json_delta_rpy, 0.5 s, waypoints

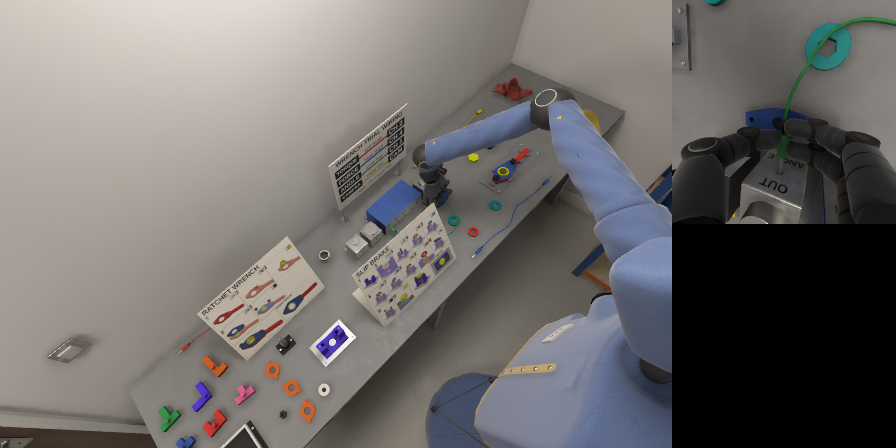R 776 -494 842, -5 -30 -95, -8 95 -29, 3, tips 0 -14 158, 15 9 159, -15 13 161. Base. Camera 245 345 2245, 47 -26 -85, -67 -73 -14

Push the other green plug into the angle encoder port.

{"arm": {"position": {"x": 8.3, "y": 0.6, "z": 0.5}, "rotation": {"roll": -0.1, "pitch": -0.1, "yaw": 0.0}, "grip": 0.00, "thumb": {"thumb_x": 0.0, "thumb_y": 15.7, "thumb_z": -9.8}, "index": {"index_x": 0.0, "index_y": -13.2, "index_z": -7.4}, "middle": {"middle_x": 0.0, "middle_y": -16.2, "middle_z": -9.6}}, "base": {"forward": 0.5, "left": -0.2, "turn_left": 0.0}}
